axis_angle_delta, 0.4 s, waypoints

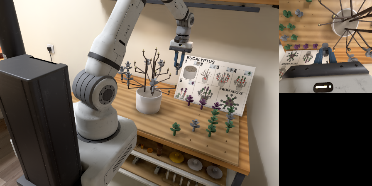R 597 -136 1137, -1 0 -100, -5 100 0, 19. Base. Camera -368 -353 1466, 80 36 -48, 44 -90 5

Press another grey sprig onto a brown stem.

position: 3.4 4.4 -0.3; rotation: 0.08 -0.35 -0.93 1.2; gripper: 0.0
base: 0.0 0.0 0.0
